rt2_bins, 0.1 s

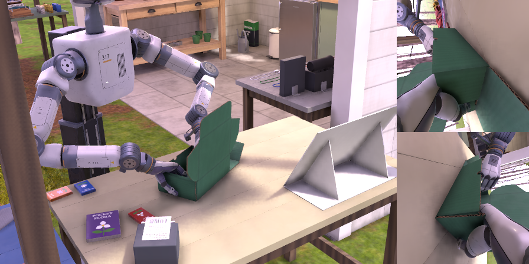R 533 -186 18, 56 2 -83, 9 99 9, 15, tips 12 32 123, 20 61 124, 4 63 124, -12 64 121, -27 65 109. L 558 37 37, 80 1 -59, -1 100 0, 0, tips 16 -36 124, 22 -49 125, 5 -50 124, -12 -49 121, -27 -49 109. Base. Camera 1417 -1355 880, -51 76 -40, 84 54 -5

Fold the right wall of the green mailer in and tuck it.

0 128 128 130 128 128 128 255 128 130 128 128 127 128 128 127 128 128 128 128 128 127 128 128 128 129 128 128 128 255 128 128 128 128 128 128 128 128 128 128 128 128 128 128 128 128 128 128
